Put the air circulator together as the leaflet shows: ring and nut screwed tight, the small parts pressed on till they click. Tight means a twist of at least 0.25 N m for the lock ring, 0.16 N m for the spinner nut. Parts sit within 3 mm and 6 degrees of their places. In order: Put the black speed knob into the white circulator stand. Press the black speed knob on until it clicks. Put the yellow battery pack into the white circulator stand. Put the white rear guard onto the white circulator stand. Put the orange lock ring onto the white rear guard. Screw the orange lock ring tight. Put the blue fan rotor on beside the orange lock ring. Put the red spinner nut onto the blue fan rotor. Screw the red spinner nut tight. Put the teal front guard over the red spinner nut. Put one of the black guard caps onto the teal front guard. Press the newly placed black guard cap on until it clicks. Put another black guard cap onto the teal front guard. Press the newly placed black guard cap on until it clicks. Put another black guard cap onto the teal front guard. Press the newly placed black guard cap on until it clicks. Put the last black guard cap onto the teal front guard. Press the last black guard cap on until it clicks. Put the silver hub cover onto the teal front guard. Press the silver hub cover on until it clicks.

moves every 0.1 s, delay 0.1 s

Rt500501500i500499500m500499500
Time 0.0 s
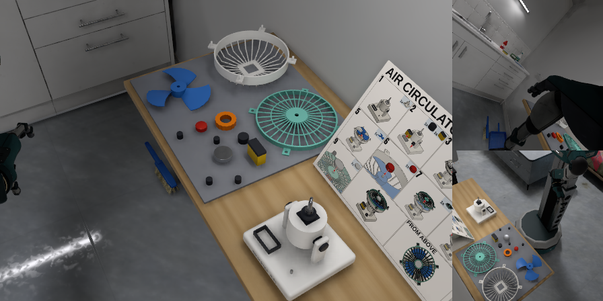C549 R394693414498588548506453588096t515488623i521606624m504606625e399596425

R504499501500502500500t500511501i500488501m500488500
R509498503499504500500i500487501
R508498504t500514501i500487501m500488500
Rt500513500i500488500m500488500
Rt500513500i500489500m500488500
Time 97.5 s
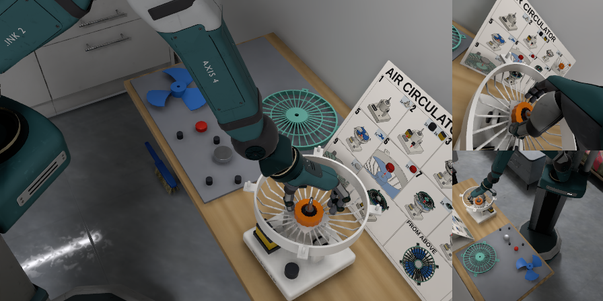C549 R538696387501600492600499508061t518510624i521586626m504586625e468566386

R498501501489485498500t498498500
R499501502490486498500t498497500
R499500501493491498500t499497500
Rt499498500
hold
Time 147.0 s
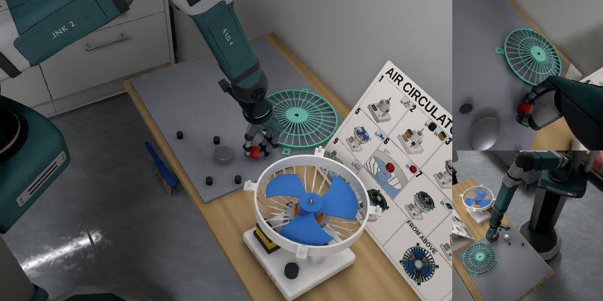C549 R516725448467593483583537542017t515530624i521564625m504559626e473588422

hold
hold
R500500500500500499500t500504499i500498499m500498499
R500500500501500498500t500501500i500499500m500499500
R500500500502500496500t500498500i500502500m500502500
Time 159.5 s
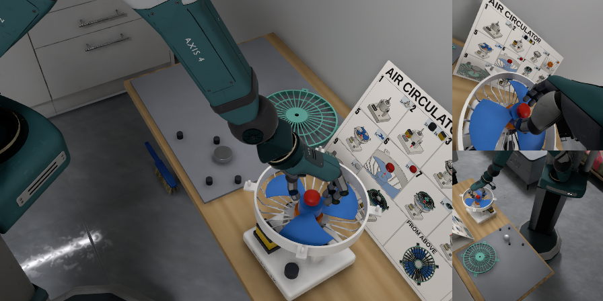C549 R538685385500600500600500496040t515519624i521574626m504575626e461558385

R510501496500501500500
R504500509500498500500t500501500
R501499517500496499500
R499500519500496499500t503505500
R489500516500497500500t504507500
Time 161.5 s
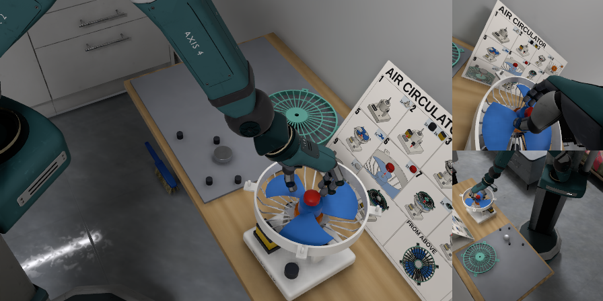C549 R535685390501600500600499500039t516520625i521574625m504575625e460558387

R499501475500505501500
R501501474500505501500m499494499
R510500484i499497500
R521501496m500499500
R518502508500498500500
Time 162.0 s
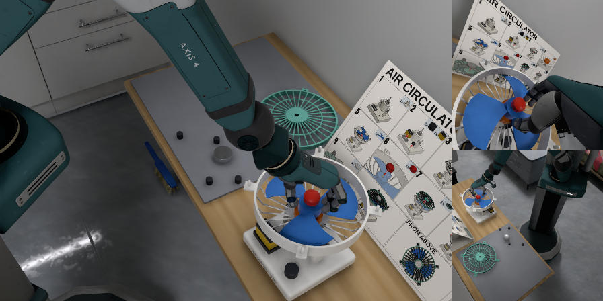C549 R538684381500600500600500494040t515519625i521574625m504574625e460558383

R508500514500497500500
R501499517500496500500
R499500518500496499500t504505500
R489500517500497499500t505506500
R478499511t503505499
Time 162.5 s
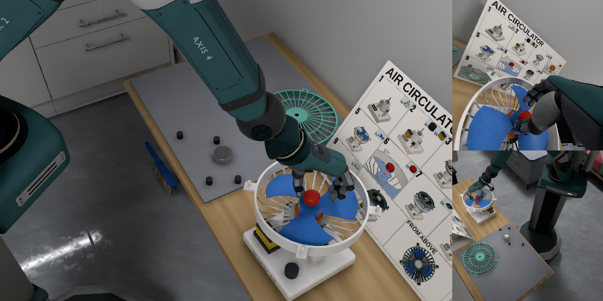C549 R540685389501600499600499500041t515518625i521574625m504574625e462559386

R481498496500501500500t501501500
R492499483500504500500t499499500
R499501475500505501500
R501501474500505501500m499494499
R510501484
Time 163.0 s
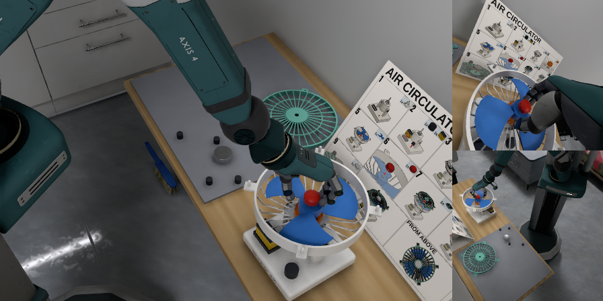C549 R535685384500600500600500495042t516520624i521578626m504575626e460557384

R521501496m500499500
R518501507500499500500i500499500m500501500
R508500514500497500500
R501499517500496500500
R499500518500496500500t504505500
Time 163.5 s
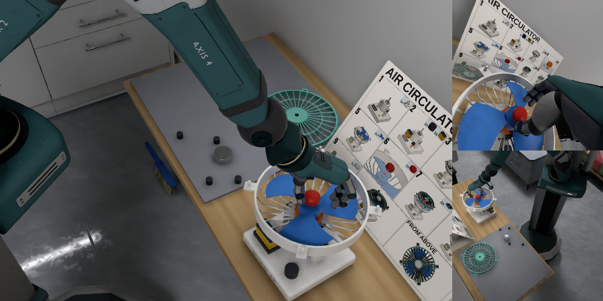C549 R541685385500600500600500497044t511515625i521574625m504574625e462559384

R489500517500497499500t505506500
R478500511
R481499496500501500500t501501500
R492499483500504500500t499499500
R499501475500505501500m500497499
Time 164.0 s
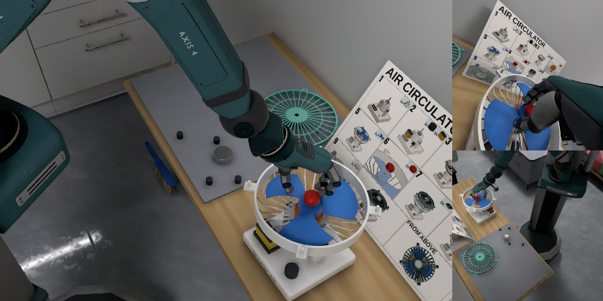C549 R535684389501600500600499499041t516520625i521574625m504579626e460557386

R501501474500505501500m500494499
R510500484
R521501496m500499500
R518501507500498500500
R508500514500497500500
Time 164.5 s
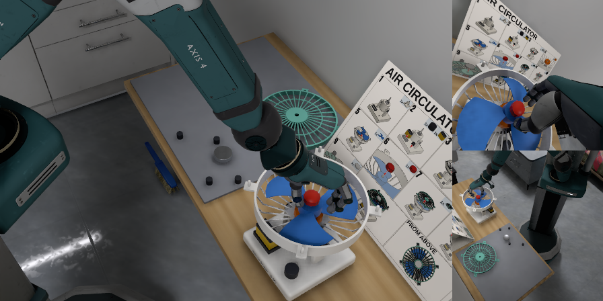C549 R540685382500600500600500494040t515519625i521574625m504574625e462559383

R501499517500497500500
R499500518500497499500t504504500
R489500517500497499500t505506499
R478500511500498500500
R481498496500501500500t501501500
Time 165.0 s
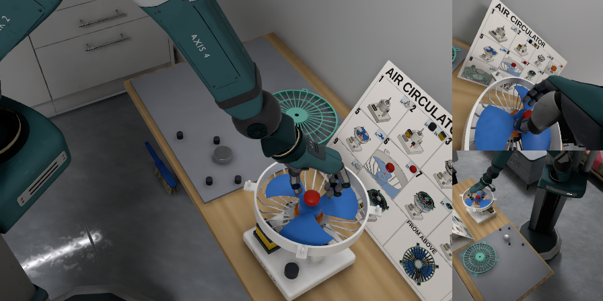C549 R538685390500600500600500500039t516520624i521574625m504574625e462559386

R492499483500504500500t499499500
R499501475500505501500
R499501474500505501500t499499500m499494499
R497500482500504500500m500496499
Rm500499500
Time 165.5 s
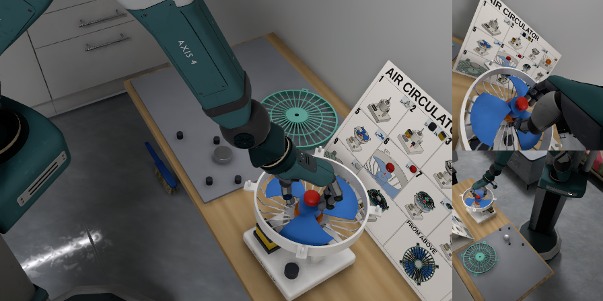C549 R535685382500600500600500494041t515520624i521578626m504574625e460557383

Ri500495499
Rm500501500
R500500499i500496500
Ri500496500
R507500501
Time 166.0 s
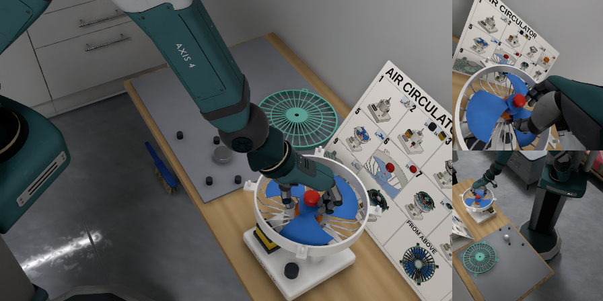C549 R534685381501600500600499493040t515519624i521575625m504574625e460557382

R519501503500499500500
R522501507500498500500
R512501512500497500500i500502500
R503500517500497500500
R501499519500496500500t503504500
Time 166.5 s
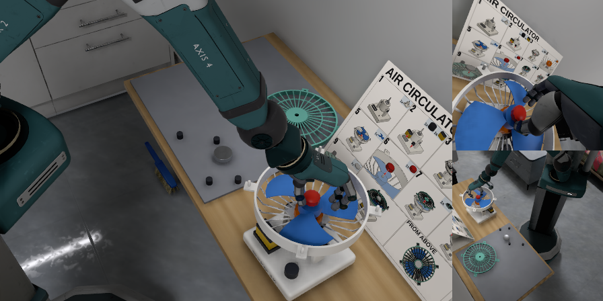C549 R541685384500600500600500496043t512516624i521573625m504574625e463560384

R495499518500497500500i500501500
R483499514500497499500t504506500
R478499504500499500500t501502500
R487499489500503500500
R496500479500505500500t499499500
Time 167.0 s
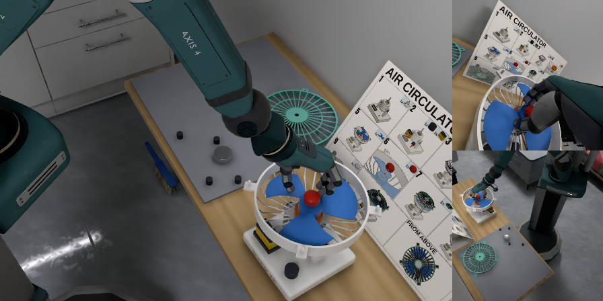C549 R535685390500600500600500500039t516520624i521574625m504575625e460557387

R499501474500506500500
R505501479m500494499
R517501490m500498500
R521501502500499501500
R513501511500498501500m500501500
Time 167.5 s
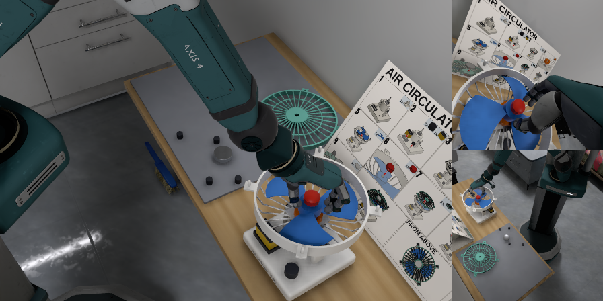C549 R539685382500600500600500494040t515519624i521575625m504574625e461558383

R503500516500497500500
R501499518500496499500t503504500
R495499517500497499500t504505500
R483499515500497499500t504506500
R478499504500499500500t502503500
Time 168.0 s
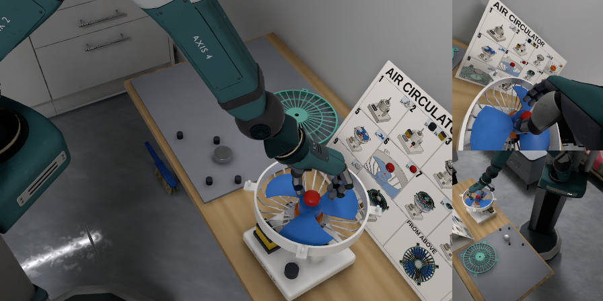C549 R539685390500600500600500500041t515519624i521574625m504575625e462559386

R486499489500503500500t500501500
R496501479500505500500t499499500
R499501474500506501500m499495499
R505501478m499494499
R517501490m500498500
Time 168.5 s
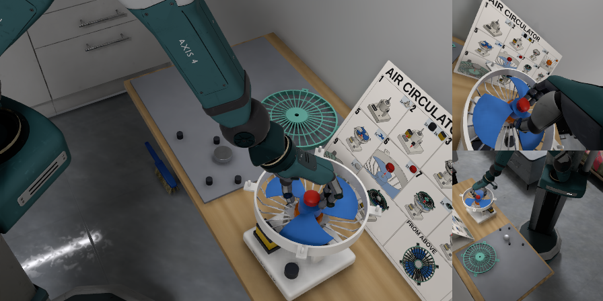C549 R535685383500600500600500494042t515520625i522578626m504575625e460557384

R521501502500499500500i499497500
R513501511500498500500i500499500m500501500
R504500516500497500500
R501499518500496499500
R495500518500497499500t504505500
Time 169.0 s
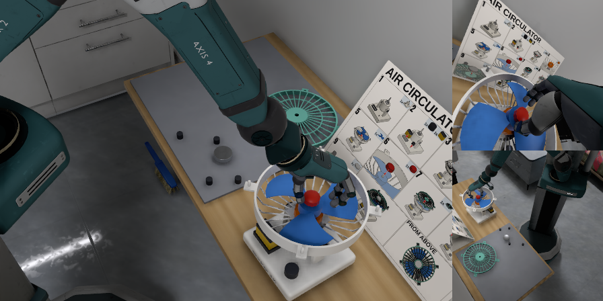C549 R541685385500600500600500496044t512515625i521574625m504574625e463560384

R482499515500497500500t504506499
R478499504500499500500
R487499489500503500500t500501500
R496501479500505500500t499499500
R499501474500506501500m500495500
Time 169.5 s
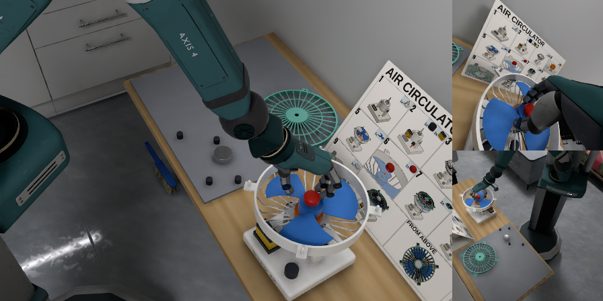C549 R535685388501600500600499498041t516520624i521574625m504579626e460557386

R505500479m500494499
R517500490m500498500
R521501502500499500500
R513501511500498500500m500501500
R503500516500497500500
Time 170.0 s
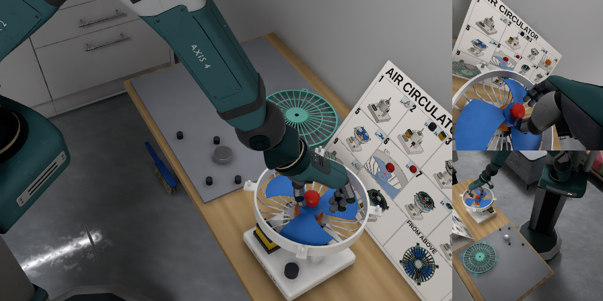C549 R541685383500600500600500495042t513517624i521574625m504574625e462559383

R501500518500497499500
R495500517500497499500t505505500
R483499515500497500500t504506500
R478499504500499500500t502502500
R487499489500502500500t499500500
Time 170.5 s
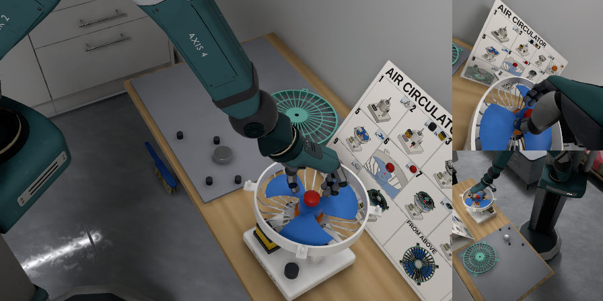C549 R536685391500600500600500500039t516520624i521574625m504574625e461558387

R496501479500505500500t499499500
R499501473500506501500m499495499
R505500478500505501500m499494499
R517501490500502500500m500498500
R521501503500499500500
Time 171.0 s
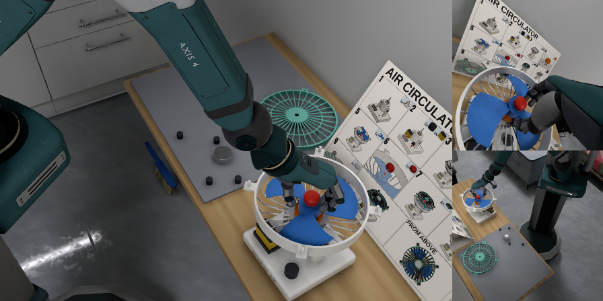C549 R536685381500600500600500493040t515520624i521575625m504574625e460557383

R513501512500497500500m500501500
R503500516500497500500
R501499518500496499500
R495500517500497499500t504505500
R482500514500497500500t503506500
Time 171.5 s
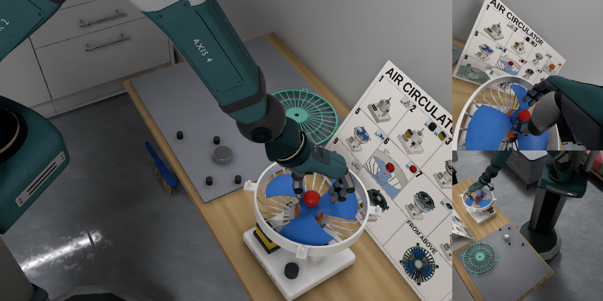C549 R541685387500600500600500498044t513515624i521574625m504574625e463560385

R478499503500499500500t501503500
R487498489500502500500t500501500
R496500479500505500500t499499500
R499501474500506501500m500495499
R498500478500505501500m500494499
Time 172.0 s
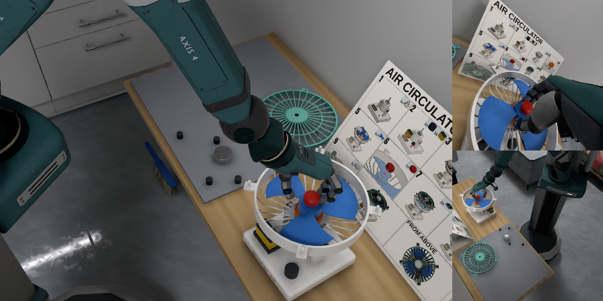C549 R535685385501600500600499496042t515520624i522577626m504577625e460557385

R497500487m500498500
R499500495500501500500i499495499
R500500499i499495499m500501500
hold
R506500500i500496500
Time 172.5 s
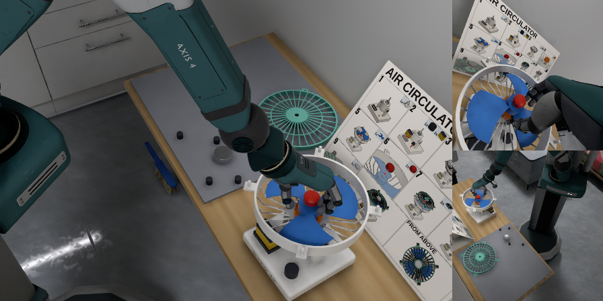C549 R534685381500600500600500493040t515520624i521575625m504574625e460557383

R519501502500499500500
R522501507500498500500i500499500
R513501513500497500500i500502500
R503500517500497500500
R501499518500496499500t503504500
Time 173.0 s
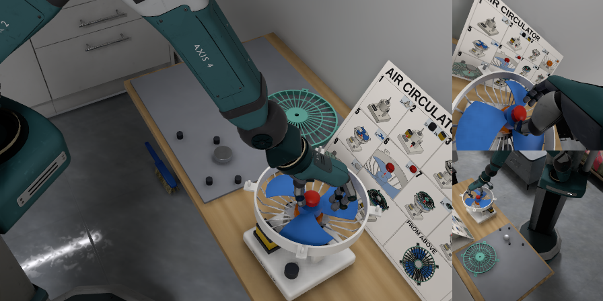C549 R541686384500600500600500496043t512515624i521573625m504575625e463560384

R495499518500497499500t505505500
R482499515500497500500t505506500
R478499504500499500500t502503500
R487499489500503500500t499500500
R496501479500505500500
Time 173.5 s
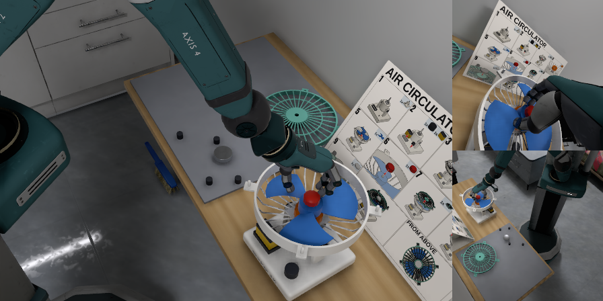C549 R535685390501600500600499500040t517520624i521574625m504577625e460557387

R499501474500506501500m500495500
R505500479m500494499
R517501490m500498500
R521501502500499500500i500497500
R513501511500498500500i500499500m500501500
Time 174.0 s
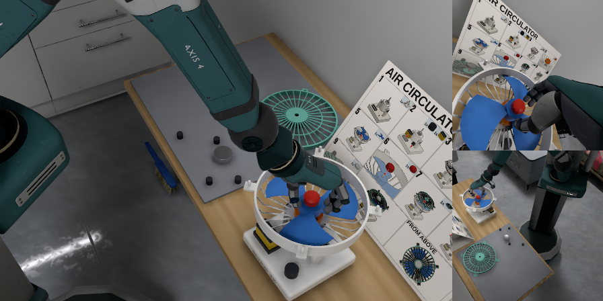C549 R539685382500600500600500494039t515520624i521575625m504574625e462559383

R503500516500497500500
R501499518500497499500t504504500
R495500517500497499500t505505500
R482500515500497500500t504506499
R478499504500499500500t501502500
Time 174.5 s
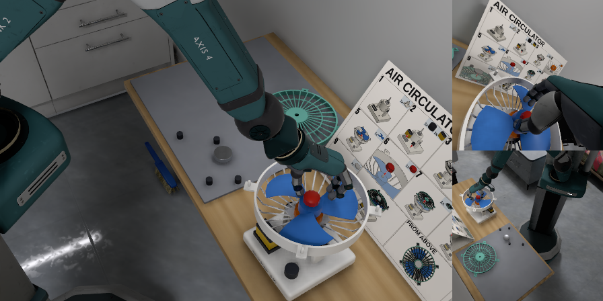C549 R539686390500600500600500500040t515519625i521574625m504574625e463560386

R487498489500502500500
R497500478500505500500t499499500
R499501474500506501500t499499500m499495499
R501501483m499494499
R507501502500499500500m500498500
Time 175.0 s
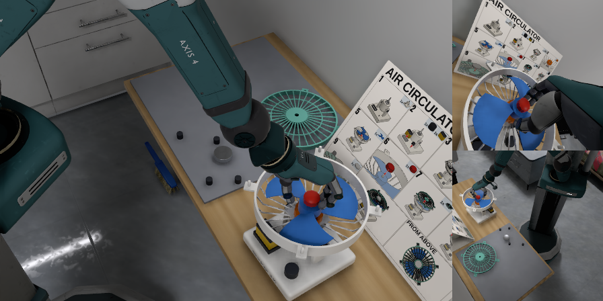C549 R535685383500600500600500494042t515520624i522578626m504575625e460557384

R510501512500497500500i500495500
R506500508m500501500
R502499502i500499500
Ri500501500
hold
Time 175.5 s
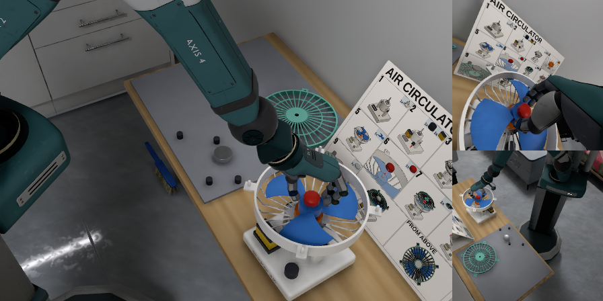C549 R538685386500600500600500497039t515519624i521573625m504574625e461558385

hold
hold
hold
R500500501
R500500501
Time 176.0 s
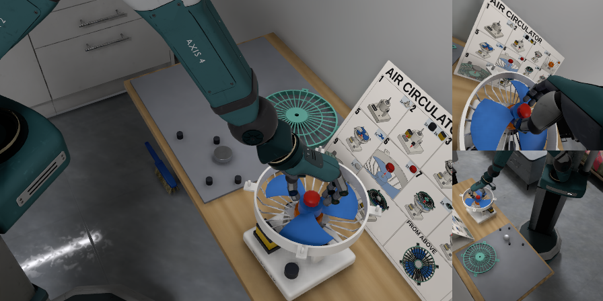C549 R538685386500600500600500497040t515519624i521574625m504574625e461559385

hold
hold
hold
hold
hold
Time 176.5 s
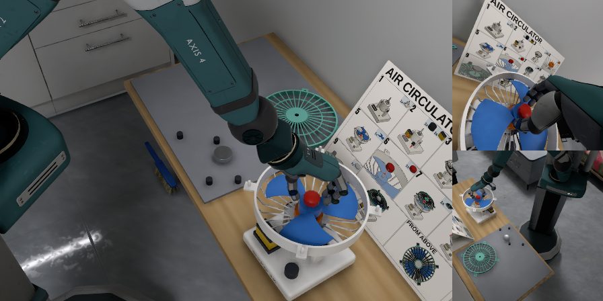C549 R538685386500600500600500497040t515519624i521574625m504574625e461559385

R506500491500502500500
R512500485500503500500
R509500494500501500500
R504500508500498500500
R501500516500497500500t501503500
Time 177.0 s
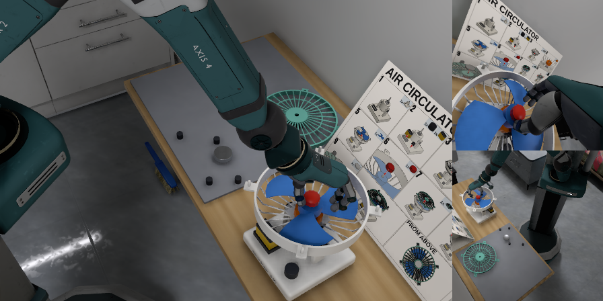C549 R541685383500600500600500495043t513516625i521574625m504574625e463560383

R499500517500497500500t503505500
R489500515500497500500t504506500
R479499511500498500500t502505499
R482499497500501499500t500501500
R492499484500504500500t500499500
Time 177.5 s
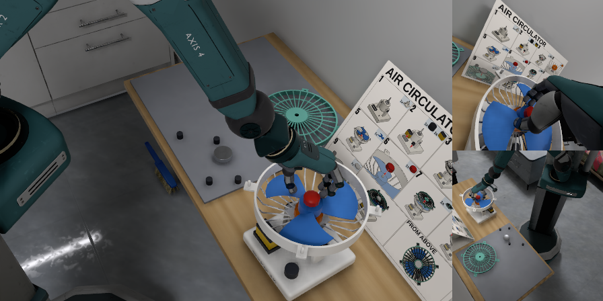C549 R535685390500600500600500500038t516521624i521574625m504575625e461558387

R498501476500505501500t499498500
R501501475500505501500m500494499
R510501485500503500500
R521501496i499495499m500499500
R518501507500498500500i500498500
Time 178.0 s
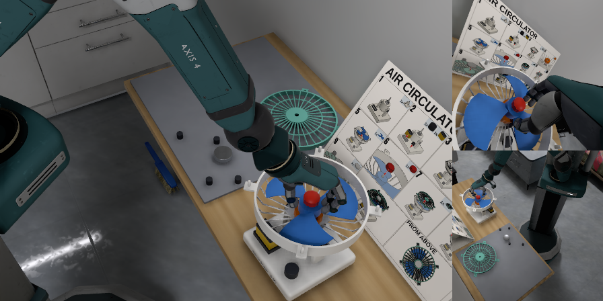C549 R538685381500600500600500493040t515519624i521575626m504574625e461558383

R508501514500497500500m500501500
R501500517500496500500t502502500i500501500
R499500517500496500500t505504500
R489499516500497500500t505506500
R478499511t503505500
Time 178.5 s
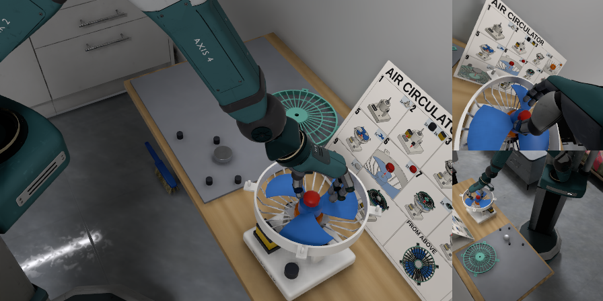C549 R540686389500600500600500499042t515518624i521574625m504575625e463560386

R481499496500501499500t500501500
R493499483500504500500
R499501476500505501500
R501501475500505500500t499499500m499494499
R510501485500503500500i499497500
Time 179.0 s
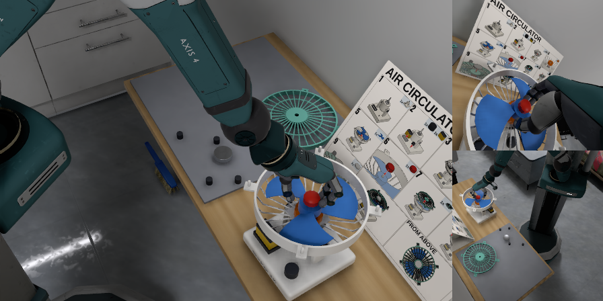C549 R535685384500600500600500495042t516520624i522578625m504576625e460557384

R521501496i499495500m500499500
R518501507500498500500i500498500
R508500513500497500500
R501499517500496500500t502502500i500501500
R499500518500496500500t505504500
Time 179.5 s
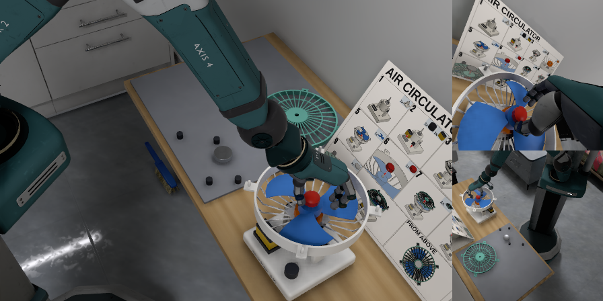C549 R541686384500600500600500495043t511516624i521573625m504574625e463560384

R489500516500497499500t505505500
R479499510t503504500
R481498496500501500500t500501500
R492499484500504500500
R499501476500505501500t499499500
